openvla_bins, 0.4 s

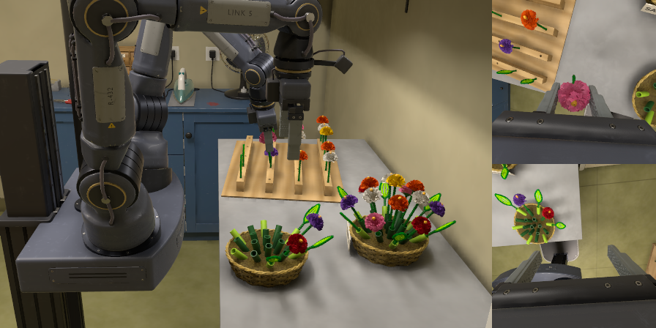R 78 -42 922, -2 93 38, 5 38 -92, 110. L 60 -62 1399, 12 77 62, 13 61 -78, 46. Base. Camera 1512, 2 -93 -38

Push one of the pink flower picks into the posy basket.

128 128 128 128 128 128 255 107 163 65 144 134 124 84 128 128 128
